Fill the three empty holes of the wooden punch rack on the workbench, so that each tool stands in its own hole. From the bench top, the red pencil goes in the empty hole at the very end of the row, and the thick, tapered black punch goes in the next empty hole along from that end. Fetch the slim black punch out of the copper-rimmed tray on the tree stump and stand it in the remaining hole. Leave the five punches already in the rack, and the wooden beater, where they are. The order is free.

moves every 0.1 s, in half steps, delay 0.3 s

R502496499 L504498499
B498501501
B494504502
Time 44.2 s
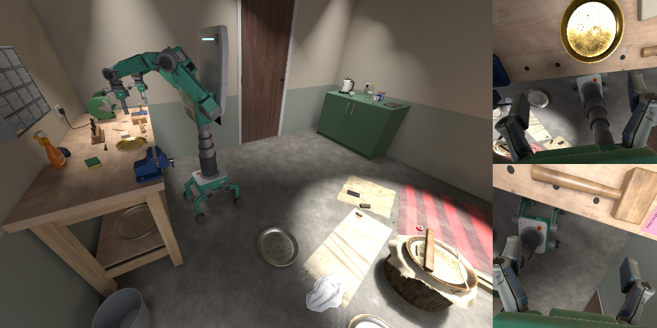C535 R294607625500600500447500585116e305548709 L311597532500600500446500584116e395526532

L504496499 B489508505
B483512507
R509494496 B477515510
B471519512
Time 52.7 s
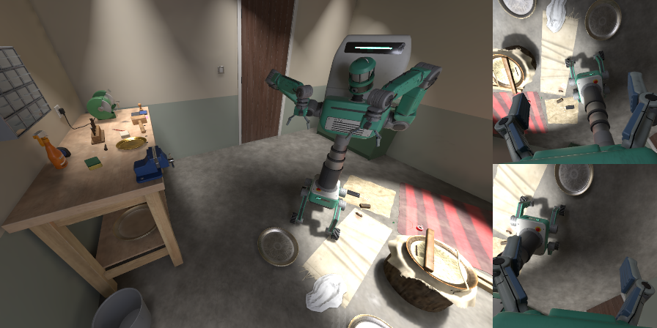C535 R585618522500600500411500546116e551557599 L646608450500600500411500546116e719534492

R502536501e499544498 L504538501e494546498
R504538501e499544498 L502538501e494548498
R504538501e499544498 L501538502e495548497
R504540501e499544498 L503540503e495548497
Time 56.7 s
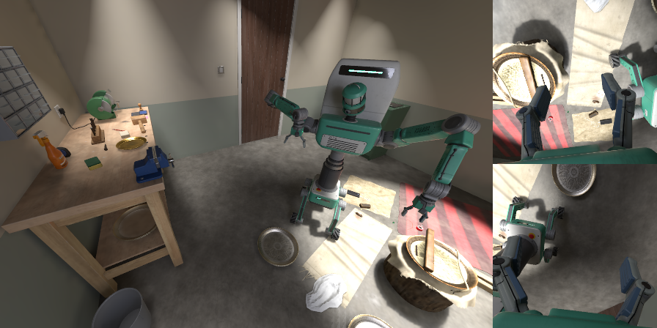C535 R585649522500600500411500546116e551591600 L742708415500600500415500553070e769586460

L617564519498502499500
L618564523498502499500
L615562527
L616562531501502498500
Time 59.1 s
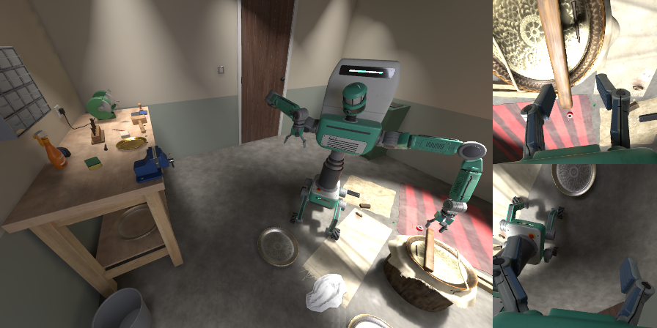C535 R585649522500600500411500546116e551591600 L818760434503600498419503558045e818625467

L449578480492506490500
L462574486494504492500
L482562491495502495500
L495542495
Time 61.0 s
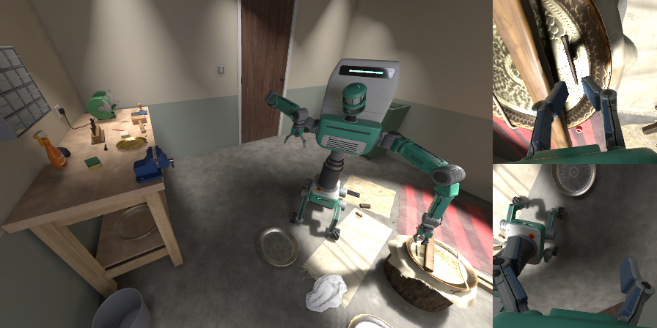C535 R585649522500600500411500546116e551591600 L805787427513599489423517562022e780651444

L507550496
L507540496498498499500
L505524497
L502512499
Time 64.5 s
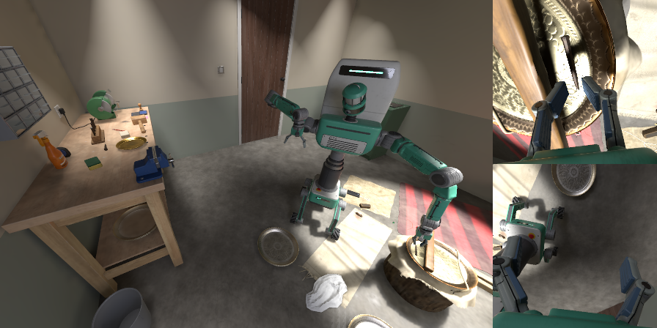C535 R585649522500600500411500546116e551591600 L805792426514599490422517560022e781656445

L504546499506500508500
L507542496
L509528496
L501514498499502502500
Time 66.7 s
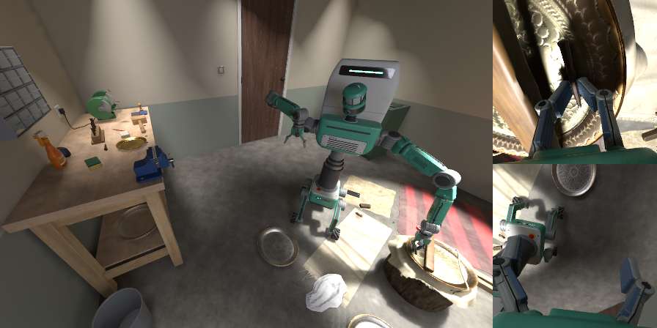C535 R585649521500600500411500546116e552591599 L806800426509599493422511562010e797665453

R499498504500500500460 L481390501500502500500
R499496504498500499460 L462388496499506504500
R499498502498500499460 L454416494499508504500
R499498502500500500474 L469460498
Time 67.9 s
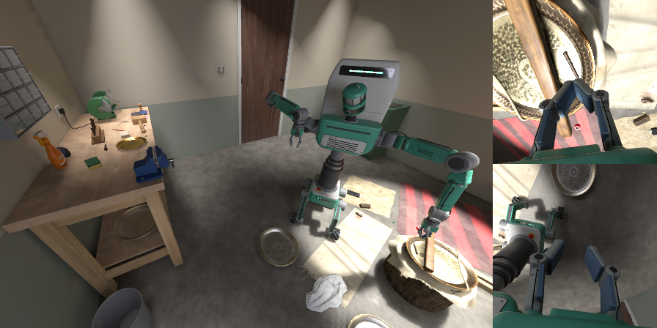C535 R585649522500600500411500546030e552591600 L798768425506600492424510565000e789631447

L533578509507480506500
L535584509505480505500
L530576506503484503500
L515552504501490502500
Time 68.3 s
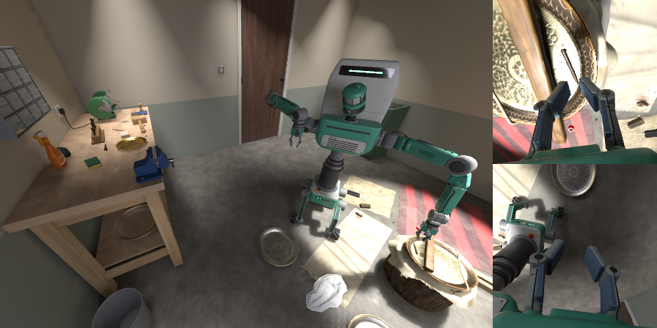C535 R585649522500600500411500546030e552591600 L801775426505600495420507560016e797639450

L505528503
L499510502
hold
L498496499
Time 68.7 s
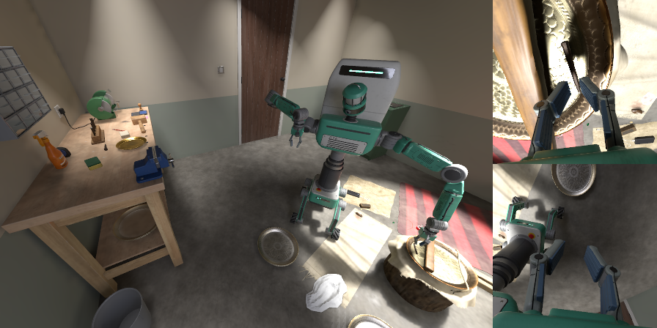C535 R585649522500600500411500546030e552591600 L807791427503600499414503551016e805657456

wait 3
L500496500
L501496498
hold
hold
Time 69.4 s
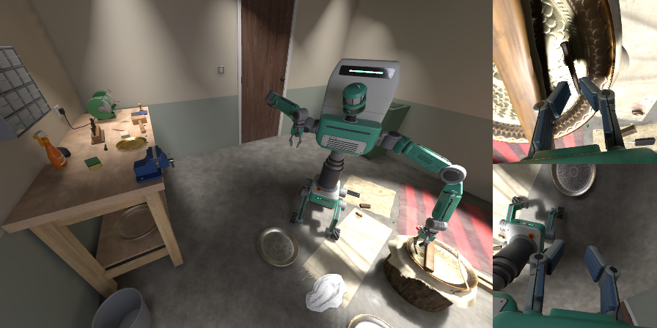C535 R585649522500600500411500546030e552591600 L807793427502600499414502550016e805659456

hold
L499504502
L499514502
L499526504
L501532502
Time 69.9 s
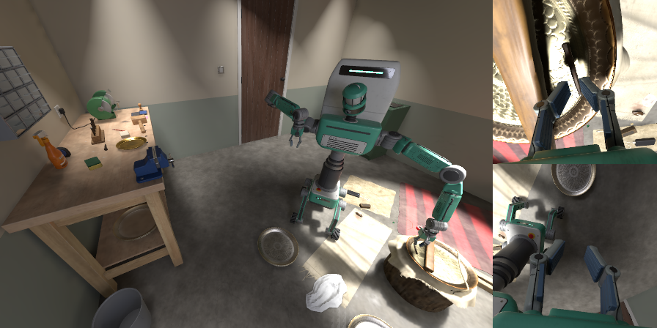C535 R585649522500600500411500546030e552591600 L807793427502600499414502550016e805659456

L499532502
L500526500
L500518500
L502510501
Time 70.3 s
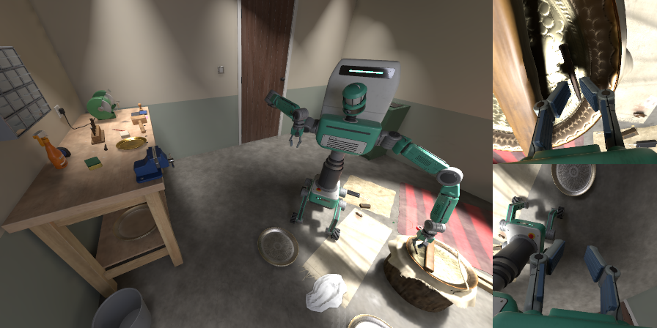C535 R585649522500600500411500546030e552591600 L807799427502600499414502550016e804665457

hold
hold
hold
L499502502498500499492
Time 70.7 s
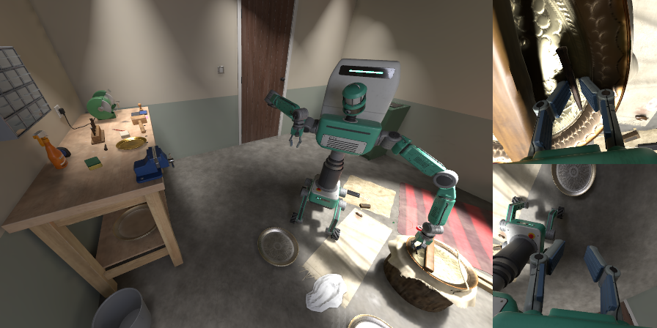C535 R585649522500600500411500546030e552591600 L807803427502600499414502551016e803670458

L499502502498500499492
L502502501501500498492
L502502501501500498488
hold
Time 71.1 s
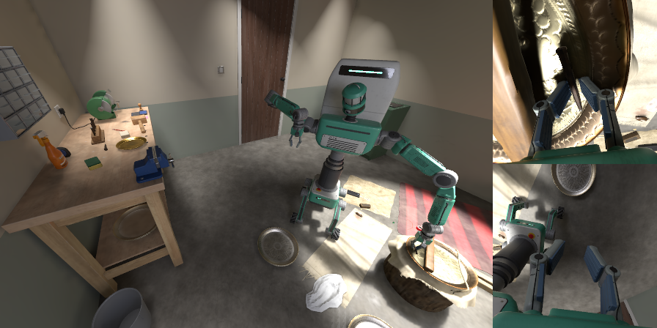C535 R585649522500600500411500546030e552591600 L807803427502600499414502550016e803670458

L502502501
hold
hold
L502496501
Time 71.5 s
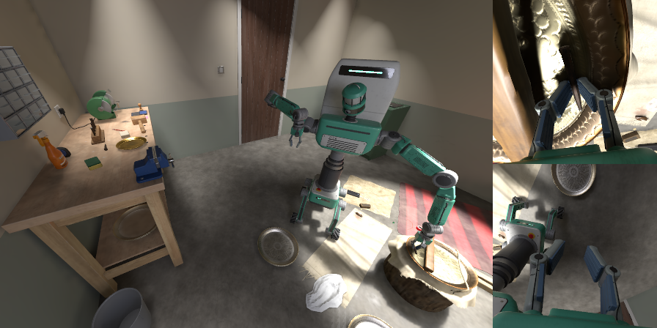C535 R585649522500600500411500546030e552591600 L807803427502600499414503550010e802670458

L502488501
L502476501
L499462502
L499456502
L498456501
L498464501
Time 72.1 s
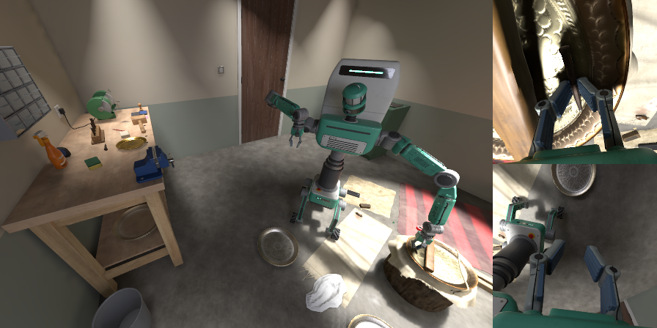C535 R585649522500600500411500546030e552591600 L807801427503600499414503551010e803667457

L499476502
L499486502
hold
hold
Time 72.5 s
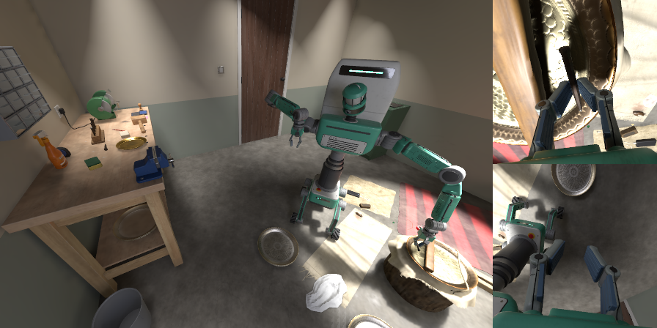C535 R585649522500600500411500546030e552591600 L807794427503600499414503551010e804659456

hold
L500482500
L500462500
L498432499e518442503
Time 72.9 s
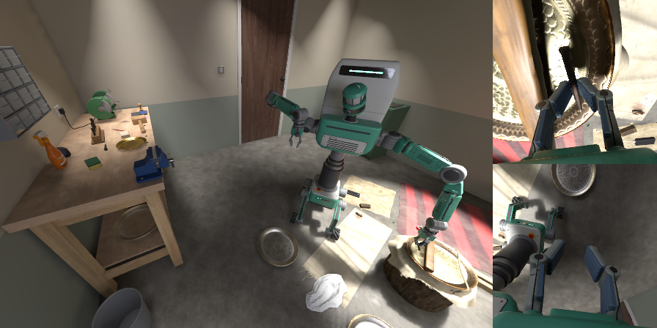C535 R585649522500600500411500546030e552591600 L807792427503600499414503551010e804658456

L494412500500502500500e519420505
Re501496496 L474404497499506504500e508414502
L450406493498510506500e491414495
L419414487498514508500e478428490
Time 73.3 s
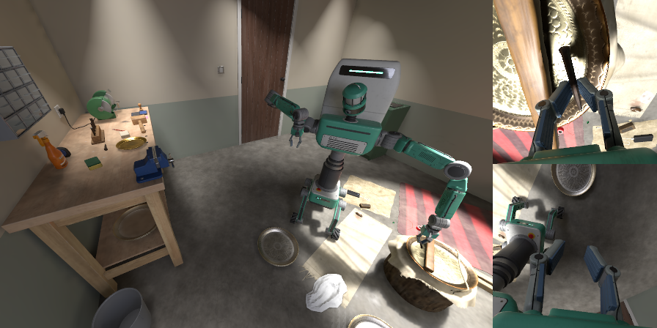C535 R585649522500600500411500546030e552591600 L807786427503600498414503551010e806651456

L396422480497520510500e468436487
L380426476497524512500e464448486
L378428478497524512500e471454492
L377428480496524514500
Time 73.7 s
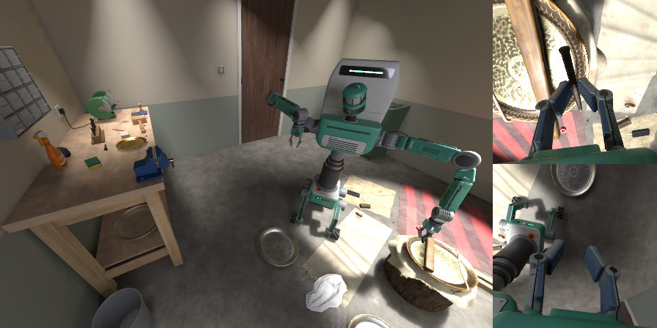C535 R585649522500600500411500546030e552591600 L797768425498600497417500556010e805633455

L379428482496524514500
L379428488494524513500
L379428497494524513500
L377426504496526514500
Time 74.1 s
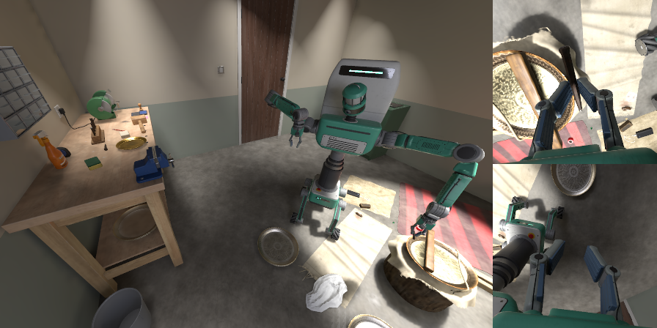C535 R585649522500600500411500546030e552591600 L773753420490599495428496569010e798622453

R502498501501502498500 L379424511496526514500
R511498489502510494500 L380424514496526515500e481474501
R526500472506520487500 L378424515496526515500e483478502
R547502446511536474500 L381426518496526515500e482484499
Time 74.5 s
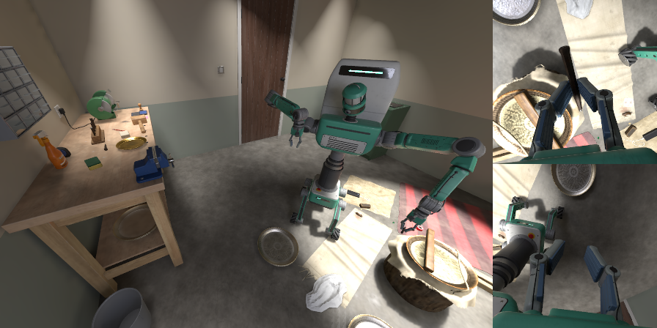C535 R585649522500600500411500546030e552591600 L745737419479598495444492582010e791613452

R565504426514552464500 L384426523496526514500e478486498
R577504413517562459500 L386422532496526515500
R582504410518564457500e516506409 L390420539496526515500
R581502408516564455500e512516416 L391420545494526515500
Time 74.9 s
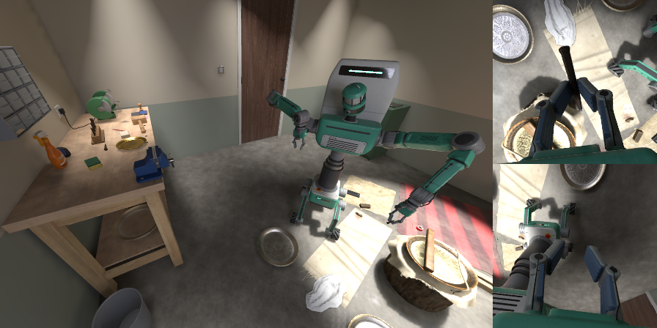C535 R592650514513599505422508562030e554588592 L720722422469595497461490592010e786607453

R581502406516566455500e508522423 L392420548494526515500
R581502406516566455500e508524430 L393420550496528515500
R581502406516566455500e508528438 L395420551496528515500
R576502409516564457500e509528444 L400420558496528515500
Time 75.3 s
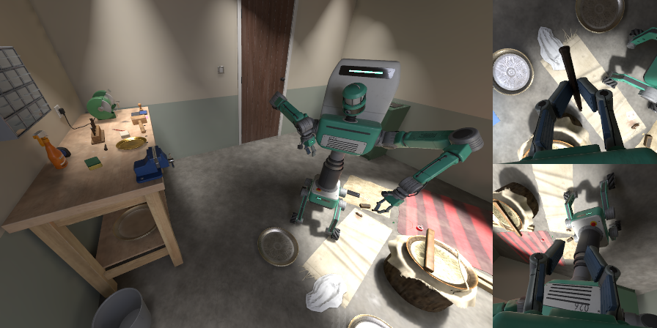C535 R607651497540591505455515588030e558588574 L699708429460592500477490597010e780602453

R571500413515560459500e508528448 L404416565495528517500
R555498434511548468500e506522462 L411414571495528517500
R539498456506534479500e503518474 L414416574496530515500
R520498480503518488500e499512487 L418418575496530515500
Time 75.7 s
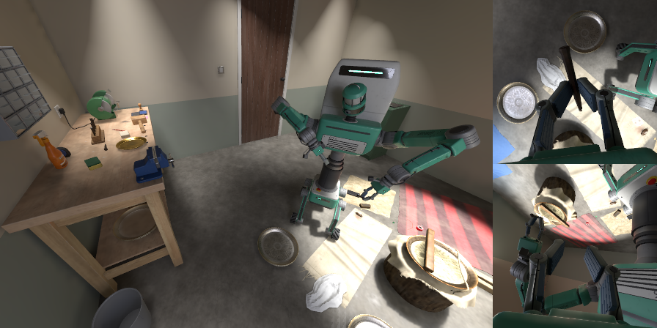C535 R625652475568573489509507599030e560593560 L675690441451587506500493600010e773598453

Re500506494 L424424569496526515500
R499498502 L442442553497518512500
L462460535498514508500
L483478518
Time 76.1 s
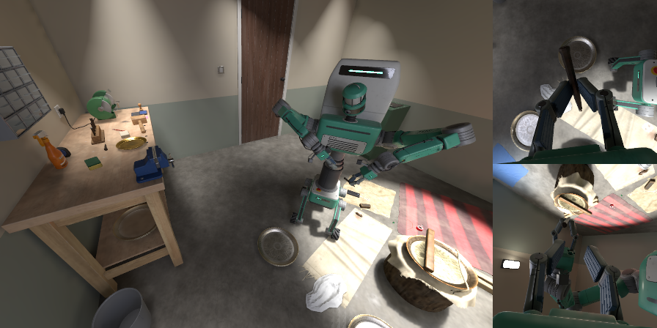C535 R632652467574564478528500596030e561595555 L659675454445582513519497598010e766595454

hold
hold
L502498501
hold
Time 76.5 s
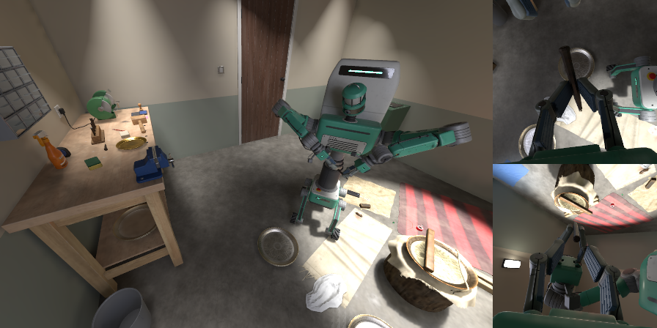C535 R632652467574564478529499596030e561595555 L650667462442579518529500596010e761594454

hold
R501496502
R503494503 L501500502
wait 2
L502496501
hold
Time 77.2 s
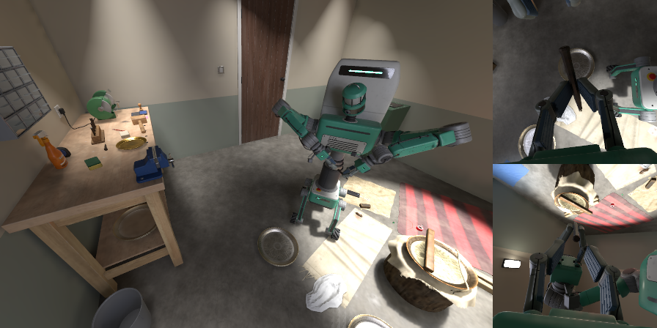C535 R632652467574564478529499596030e561595555 L650667462441579518529500596010e761594454

R501494502 L502494501
R501486502e499494498 L501486502e501498496
R501474502e499482496 L501474502e499484496
R502462501e499468496 L501462502e499470496
R499454502e501460496 L501454502e499462498
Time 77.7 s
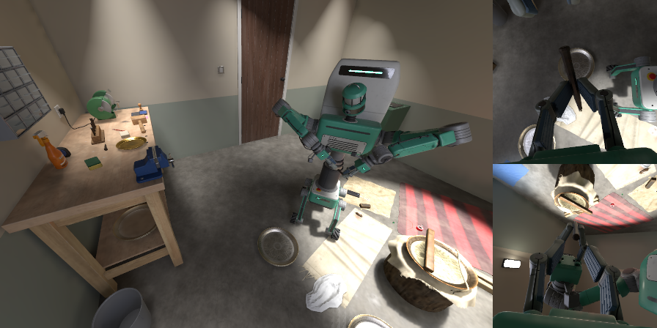C535 R632652467574564478529499596030e561595555 L650667462442579518529500596010e761594454

R499444502e502456499 L501444502e501458498
R501444502e501456498 L501444502e500458500
R501450502e501458496 L501450502e499460498
R501456502e501460496 L502456501e497462497
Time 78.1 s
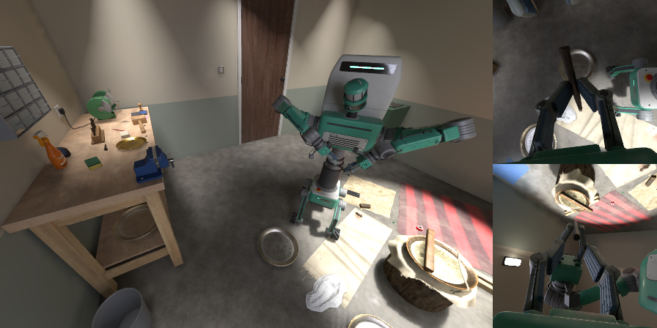C535 R632644467574564478529499596030e561589555 L650659462441579518529500596010e762588454

R502458501e499462496 L500458500e497464495
R502456501e499462496 L499456502e497462495
R501454502e499460496 L501454502e497460497
R501452502e501458498 L501452502e499460498
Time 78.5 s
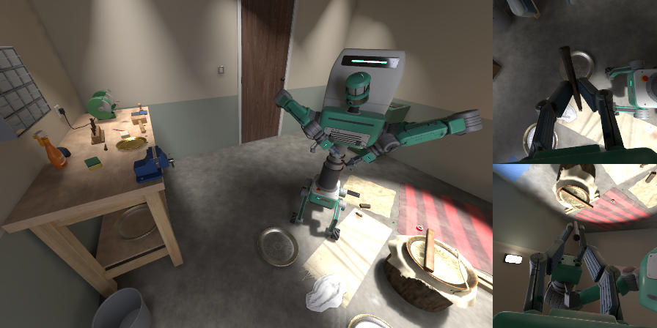C535 R632634467574564478529499596030e562579556 L650649462441579518529500596010e762578454

R501452502e501458496 L501452502e499460498
R501454502e501460496 L501454502e499462498
R499456502e499462496 L501456502e499462498
R501458502e499462496 L501458502e497464495
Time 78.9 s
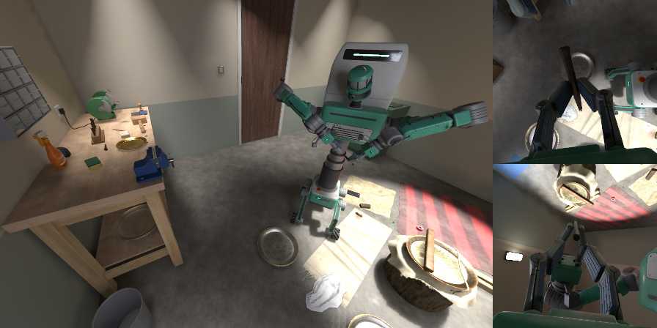C535 R632625467574564478529500596030e562570556 L650640462441579518529500596010e762569454

R501454502e499460496 L501454502e499462498
R501454502e501460496 L502454501e499462498
R501456502e499462496 L502456501e499462498
R501460502e500462494 L501460502e497464495
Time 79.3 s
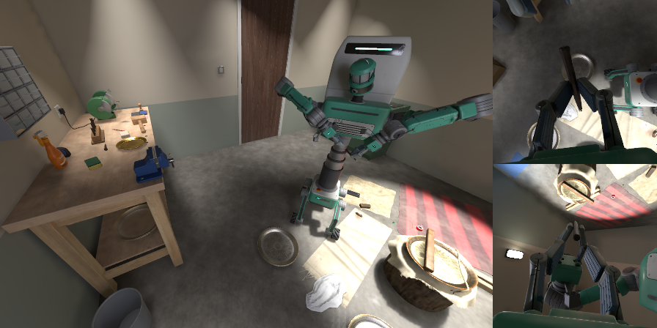C535 R632617467574564478529499596030e561561556 L650632462441579518529500596010e762560454

R502464501e498464493 L499464502e495464495
R502474501e498476493 L501474502e495474495
Re499490496 L501486502e497490495
R499496502 Le499502498
